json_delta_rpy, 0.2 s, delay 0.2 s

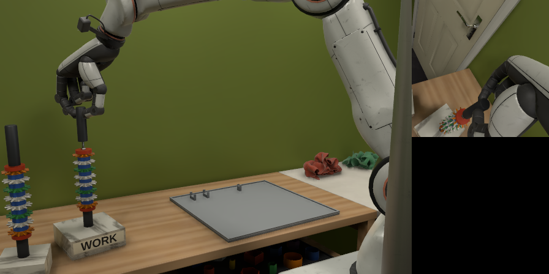R 606 441 313, -1 2 -100, 83 56 0, 7, tips 25 45 154, 26 83 157, 9 64 89, -15 61 80, -31 59 72. Base. Camera -384 588 448, 89 -42 -19, -43 -90 -1

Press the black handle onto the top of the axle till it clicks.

{"arm": {"position": {"x": -0.1, "y": -0.2, "z": -1.8}, "grip": 0.00}}
